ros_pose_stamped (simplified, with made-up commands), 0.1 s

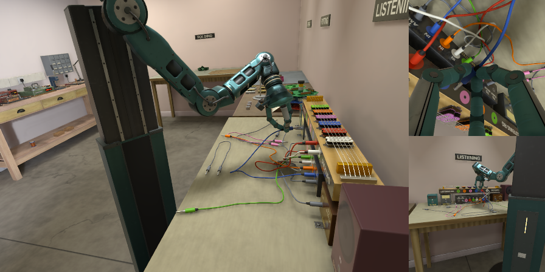R 260 446 177, 14 17 -97, -85 52 -3, 6, tips 0 -18 153, 7 4 149, -7 4 150. Base. Camera 763 -252 505, -77 52 -38, 59 80 -10
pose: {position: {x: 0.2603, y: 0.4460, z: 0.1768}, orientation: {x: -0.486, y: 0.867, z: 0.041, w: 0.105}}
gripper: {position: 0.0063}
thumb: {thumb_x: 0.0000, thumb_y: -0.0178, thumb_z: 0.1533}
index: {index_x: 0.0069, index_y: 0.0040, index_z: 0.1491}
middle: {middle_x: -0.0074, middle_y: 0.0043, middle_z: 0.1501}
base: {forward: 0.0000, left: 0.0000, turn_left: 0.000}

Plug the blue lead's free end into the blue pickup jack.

pose: {position: {x: 0.2672, y: 0.4502, z: 0.1595}, orientation: {x: -0.463, y: 0.882, z: 0.036, w: 0.078}}
gripper: {position: 0.0000}
thumb: {thumb_x: 0.0000, thumb_y: 0.0051, thumb_z: 0.1413}
index: {index_x: -0.0088, index_y: -0.0058, index_z: 0.1373}
middle: {middle_x: 0.0105, middle_y: -0.0067, middle_z: 0.1371}
